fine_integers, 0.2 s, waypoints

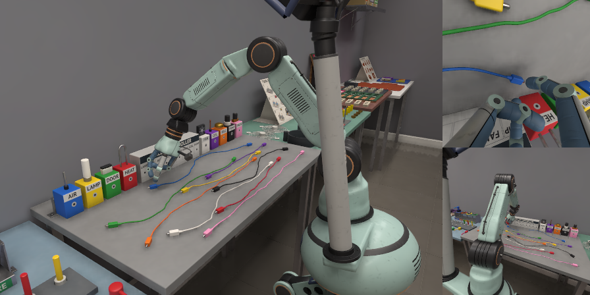R 527 196 862, 19 38 -90, 39 82 43, 37, tips 0 28 102, 22 13 147, -22 13 147. Base. Camera -253 933 1354, 53 -77 -34, -82 -57 1
52733,19593,86211,6525,29001,6494,3670,0,2841,10220,2201,1255,14684,-2200,1250,14683,0,0,0

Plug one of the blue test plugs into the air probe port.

52544,19363,83141,6901,28858,6456,3607,0,2849,10157,2196,1229,14673,-2196,1229,14673,7,1,0
